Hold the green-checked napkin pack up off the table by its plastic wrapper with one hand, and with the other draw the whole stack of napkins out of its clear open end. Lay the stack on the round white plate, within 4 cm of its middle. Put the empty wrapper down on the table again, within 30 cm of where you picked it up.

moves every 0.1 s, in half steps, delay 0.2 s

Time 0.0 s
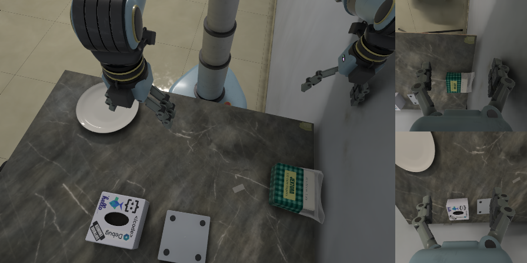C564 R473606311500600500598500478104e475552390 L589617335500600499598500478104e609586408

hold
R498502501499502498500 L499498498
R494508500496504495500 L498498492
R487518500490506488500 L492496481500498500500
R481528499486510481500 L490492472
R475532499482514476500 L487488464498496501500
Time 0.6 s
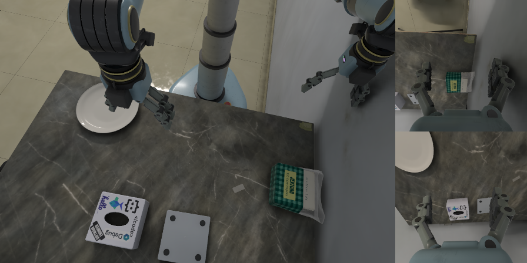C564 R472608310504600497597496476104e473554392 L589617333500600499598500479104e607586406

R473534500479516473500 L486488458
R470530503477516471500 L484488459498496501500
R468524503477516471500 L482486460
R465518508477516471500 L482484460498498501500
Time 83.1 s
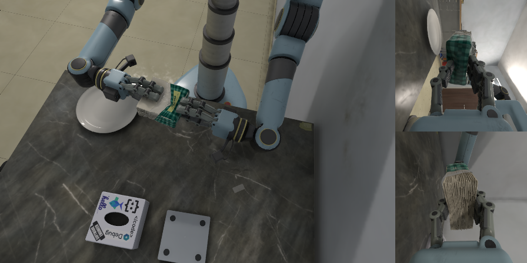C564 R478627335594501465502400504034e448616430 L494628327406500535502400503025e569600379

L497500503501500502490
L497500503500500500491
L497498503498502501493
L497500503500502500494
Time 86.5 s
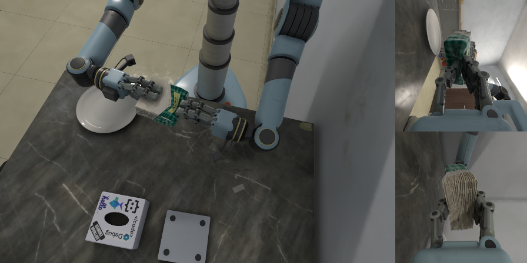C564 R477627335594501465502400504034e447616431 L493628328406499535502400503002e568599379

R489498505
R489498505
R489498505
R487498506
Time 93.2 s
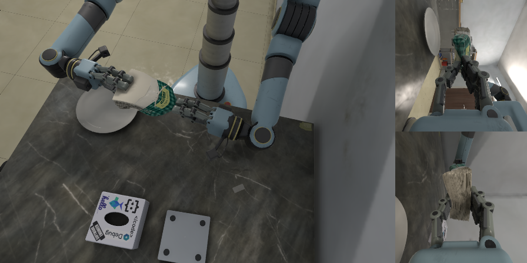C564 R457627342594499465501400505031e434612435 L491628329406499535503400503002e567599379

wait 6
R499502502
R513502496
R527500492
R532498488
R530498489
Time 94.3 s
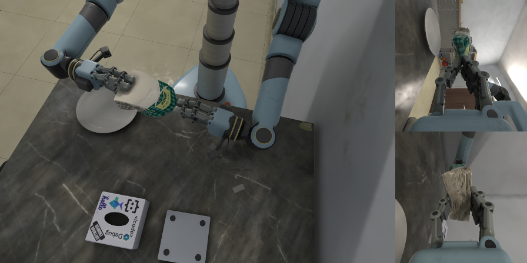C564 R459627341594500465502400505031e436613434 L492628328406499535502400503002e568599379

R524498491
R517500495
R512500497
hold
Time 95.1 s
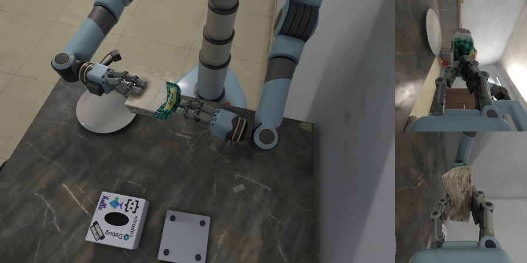C564 R466627339594500465502400504030e440614433 L493628328406499535502400503002e568599379

R525498493
R525498493
R521498494
R515498495
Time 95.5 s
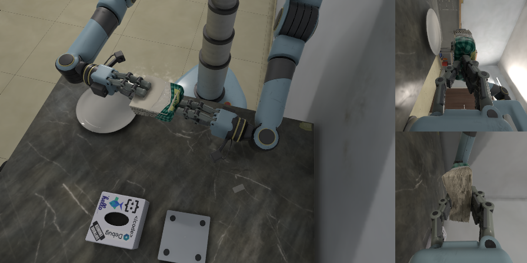C564 R470627337594500465502400504030e443615432 L493628328406499535502400503002e568599379

R510500497500500500490
hold
hold
hold
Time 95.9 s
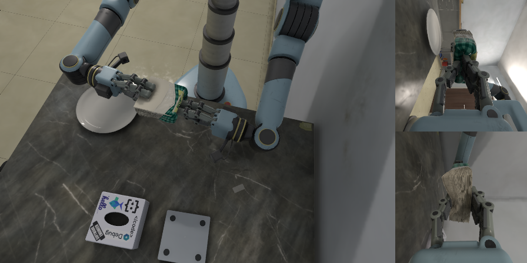C564 R472627337594500465502400504029e444615432 L493628328406499535502400503002e568599379

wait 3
R504498499500500500510
R508498498500500500508
R513498496
R519500494
R521500494
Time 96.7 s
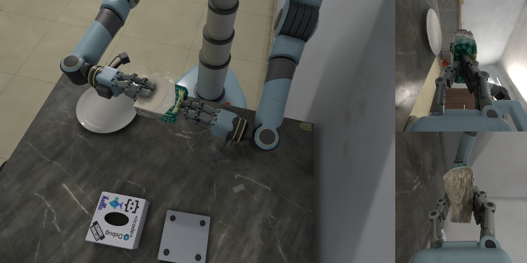C564 R473627336594500465502400504039e445615431 L493628328406499535502400503002e568599379

R522498491
R522498491
R523498493
R521500494
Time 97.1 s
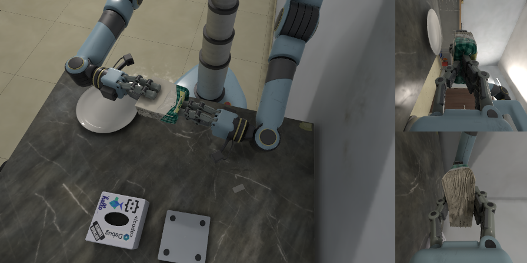C564 R477627335594500465502400504040e447616430 L494628327406499535502400503002e568599379

R517500495
R513500496
hold
hold
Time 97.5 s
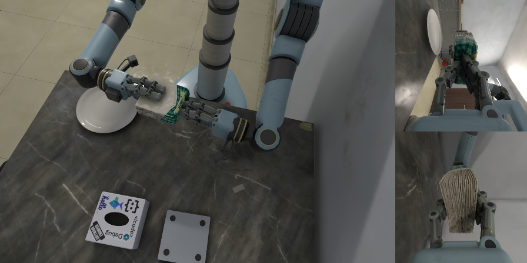C564 R480627334594500465502400504040e449616430 L494628327406499535502400503002e568599379

R506498498500500500496
R504498499500500500490
R502500499 L495496504
R497500503
R485500506 L497494503
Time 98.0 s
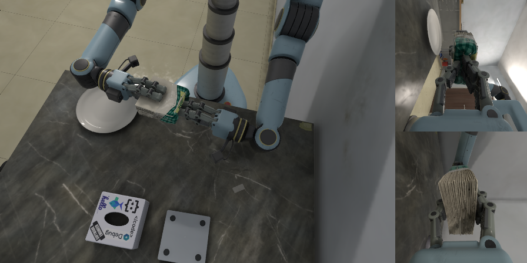C564 R480627334594500465502400504036e449616430 L494628327406499535502400503002e568599379

R476500509500500500491 L501492502
R465498515 L506492498
R457498517 L510492497
R455500517 L510492497
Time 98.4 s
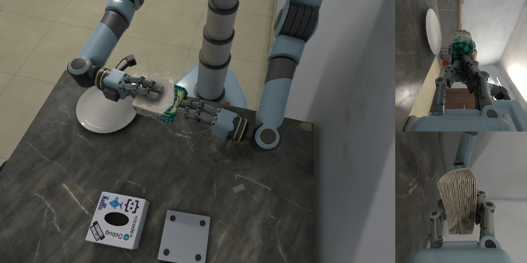C564 R476627335594500465502400504035e446615431 L494627327406499535502400503002e569600379

R455500517 L510492497
R461498516500500500504 L512492497
R467500514 L512492497
R478500511
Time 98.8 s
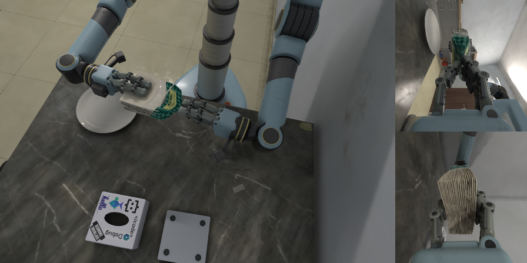C564 R468627338594500465501400504035e440614433 L495626327406499535502400503002e569601380

R487502506
hold
hold
hold
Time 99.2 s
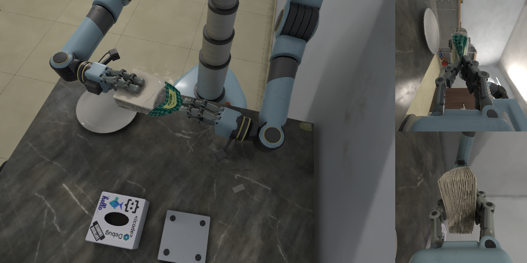C564 R465627339594499465501400505035e439614433 L495625327406499535502400503002e570601380

hold
R487500506 L511500495
R479500508 L513502494
R469502513 L517502493
R461502516 L522504491
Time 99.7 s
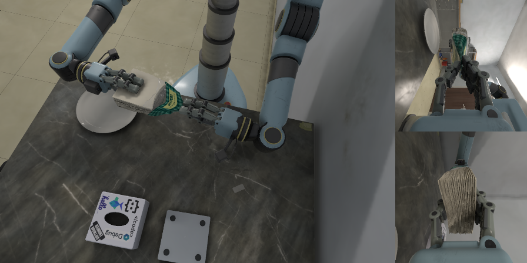C564 R464626340594499465501400505035e438614434 L496625327406499535502400503002e570600379

R457502517 L524504491
R461502516 L523504493
R472498510 L513504496
R483498507 L508502498
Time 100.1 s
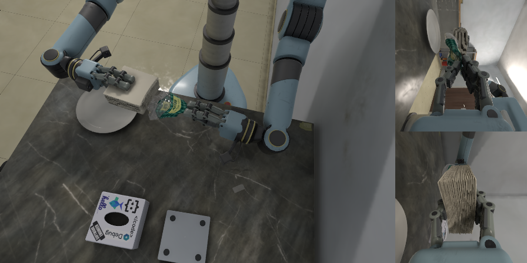C564 R456627343594500465502400504034e433612435 L499626325406499535502400503002e572600378

hold
hold
hold
hold
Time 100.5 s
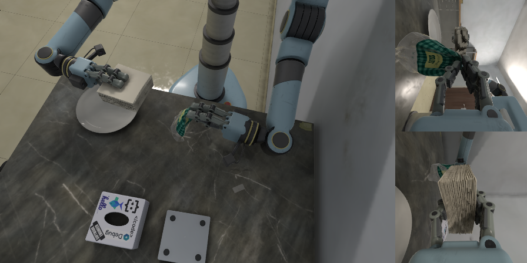C564 R454627344594500465502400504034e432612435 L500627325406499535502400503002e572599377

hold
hold
hold
hold
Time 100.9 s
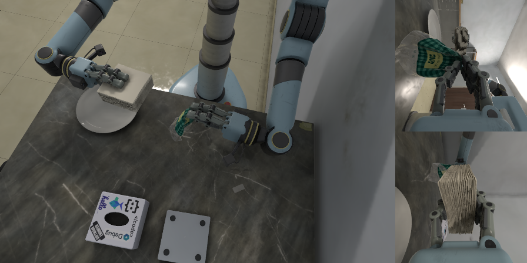C564 R454627344594500465502400504034e432612435 L500627325406499535502400503002e572599377

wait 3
R494502502503502503500 L502502499495500497500
R489506499504506507500 L506504498492502494500
R480514497508510512500 L510510497484502488500
R474520497511514517500 L513512494478502483500
R468522497514518521500 L517516493475502480500
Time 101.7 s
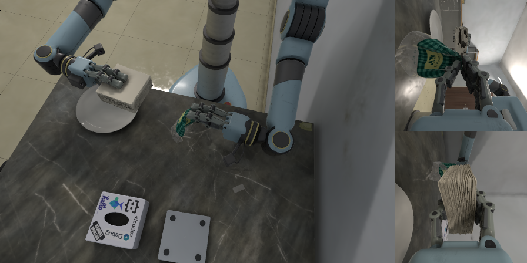C564 R452628343593504462505400502034e431612437 L501627325407503536499400507002e573599378

R463522496518520524500 L520516490473502479500
R463524496518520524500 L521516487470502477500
R463526496516520525500 L523514485470502477500
R463530496515520523500 L525512484470502477500
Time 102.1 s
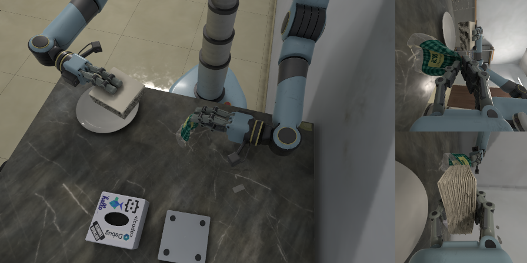C564 R445633342585523453520403489034e427611443 L505631323409523534485404526002e574601379

R463532496515518523500 L526512482470502477500
R477540499511512516500 L527510479472500477500
R489544499507506508500 L531506476472500477500
R498540501 L532504476472498477500
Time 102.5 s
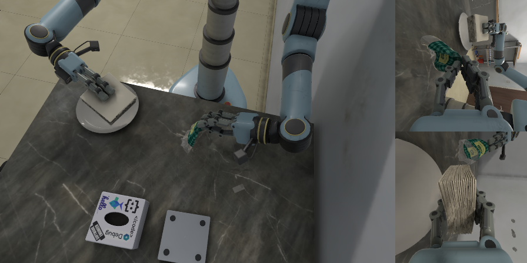C564 R438639341573542446533409475034e425611447 L510634319415545528471416545002e576603381

R500532500 L534502475472498475500
R501522502 L536500475472498477500
R500512500 L540496472470498477500
L541492471470496477500
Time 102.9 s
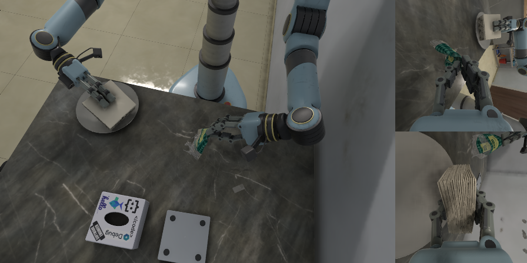C564 R437648341571544445535410473034e427612446 L517634313424563516457433560002e577605382

R500500500 L541488471472494477500
R501500502 L541486471472494477500
L543484470472494477500
L544482472474494476500
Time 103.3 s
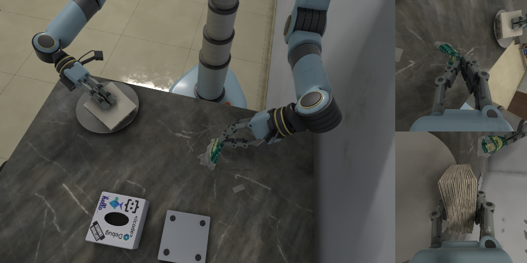C564 R437648341571544445535410473034e427612445 L525633307435576499445454570002e579606384

L539482476477494480500
L528486483483496486500
L518492490489498491500
L509496495
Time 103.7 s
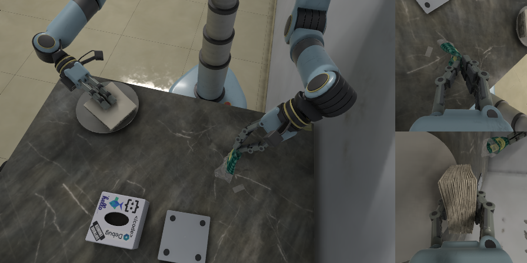C564 R437649341571544445535410473034e427612445 L534629302448583482437476574002e580608386

hold
hold
hold
hold
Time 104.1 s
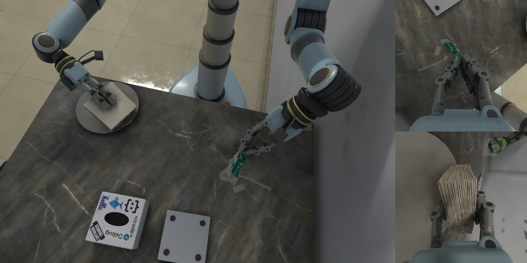C564 R437649341571544445535410473034e427612445 L536628301450584479436481574002e580608386

hold
R500498500500500500540 L502506499
R500498500500500500540 L506516498
R500498500500500500535 L513532496
L519544492
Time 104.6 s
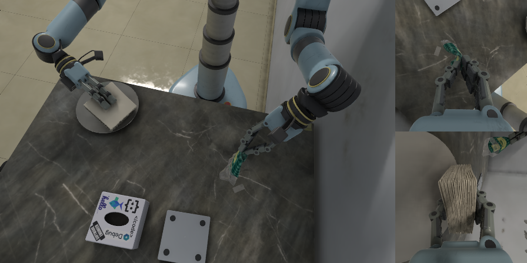C564 R437649341571544445535410473044e427612445 L536629300450584479436481575002e580608386

L522552489
L524556489
L524558491
L524556491
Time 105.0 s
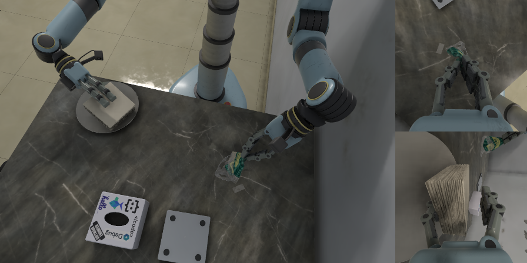C564 R437648341571544445535410473076e427612445 L539639299450584480436480575002e584609387

L522554491
L521548492500498500500
L515534495
L510520497
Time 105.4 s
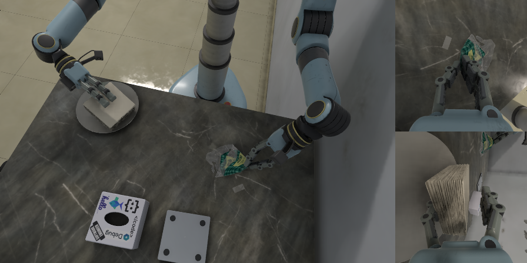C564 R437648341571544445535410473076e427612445 L544651296450584480436480575002e587609386

hold
hold
hold
hold
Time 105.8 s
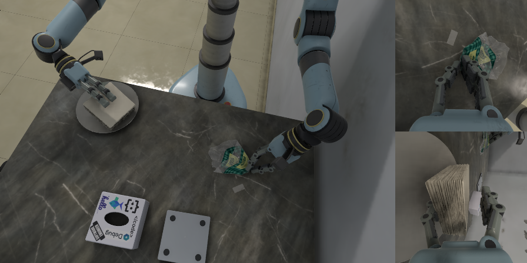C564 R437649341571544445535410473076e427612445 L546655296450584479436480574002e587608386

hold
hold
R497498503 L500500500500500500540
R493496506 L501498502500500500540
R488492510 L501496502500500500540
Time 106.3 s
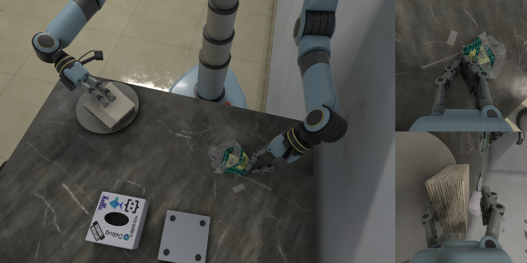C564 R437648341571544445535410473076e427612445 L546655296450584479436480574002e587608386

R483488513 L503492503500500500540
R478484519 L512466505500500500539
R471478523 L521438508
R459466531 L526422509
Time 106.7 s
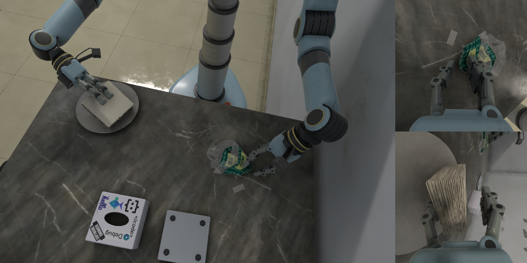C564 R434647344571544445535410473076e424611448 L546654296450584480436480574041e588609387

R453458537 L524426510
R461464530 L517442508
R477476519 L512462505
R490490509 L504482501
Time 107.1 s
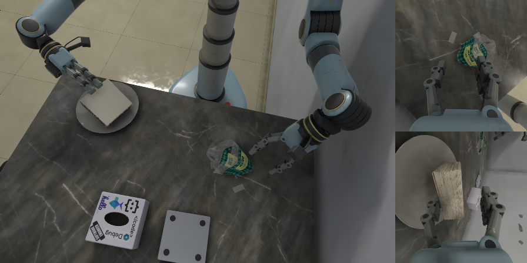C564 R426640350571544445535410473076e416606455 L551639298450584479436480574060e593608387

L502494499
R500500500
hold
R500496500
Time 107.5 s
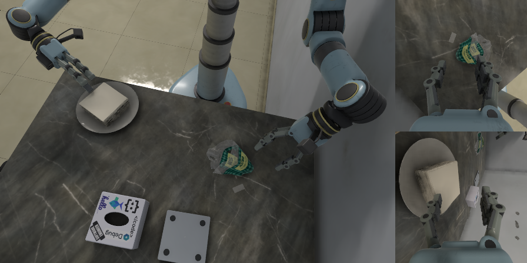C564 R424638352571544445535410473076e415605456 L552635298450584479436480574060e594608386

R495490504
R490482507
R483468513
R477454519
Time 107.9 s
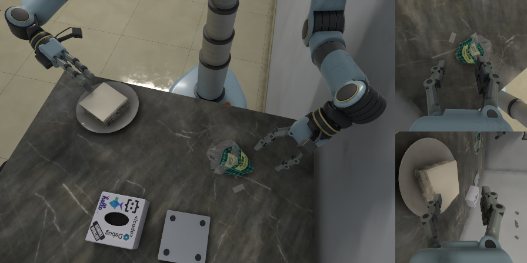C564 R423636352571544445535410473076e413604457 L552636298450584479436480574060e594608386

R471446523
R473448523
R480460516
R488476510
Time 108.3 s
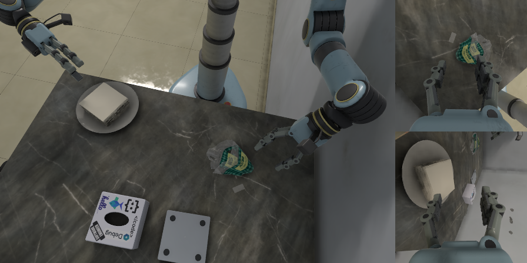C564 R417626356571544445535410473076e406598462 L552636298450584479436480574060e594608386

hold
R499496502
hold
hold
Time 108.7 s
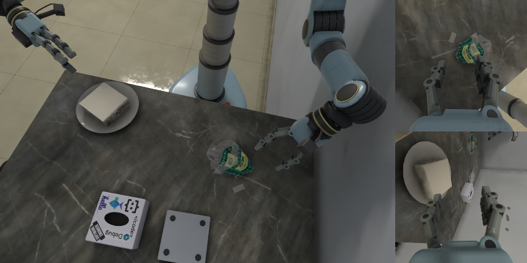C564 R416623358571544445535410473076e404595463 L552636298450584479436480574060e594608386

hold
hold
hold
hold
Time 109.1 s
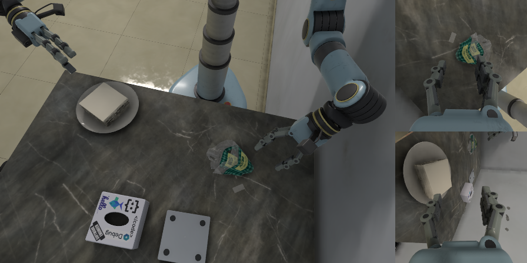C564 R415623358571544445535410473076e404595463 L552636298450584479436480574060e594608386

hold
hold
hold
hold
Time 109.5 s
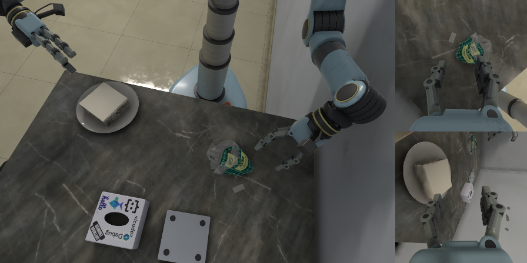C564 R415623358571544445535410473076e404595463 L552636298450584479436480574060e594608386

done
